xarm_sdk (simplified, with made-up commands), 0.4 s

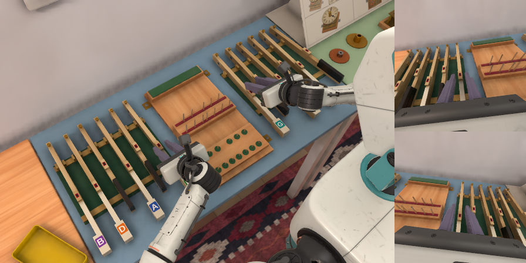R 534 -162 959, 79 -8 -60, -11 -99 0, 30. L 546 192 921, 80 -5 -60, -6 -100 0, 29. Base. Camera 72 448 1870, 41 -33 -85, -63 -78 0
right.set_servo_cartesian([534.2, -161.7, 959.2, -179.7, -53.1, -6.4])
right.set_gripper_position(198)
left.set_servo_cartesian([546.0, 191.8, 921.4, 179.9, -53.2, -3.3])
left.set_gripper_position(194)
base.move(0.0, 0.0, 0.0)

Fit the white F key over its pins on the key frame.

left.set_servo_cartesian([547.1, 191.5, 908.3, 179.9, -53.2, -2.8])
base.move(-0.3, -0.1, 0.0)
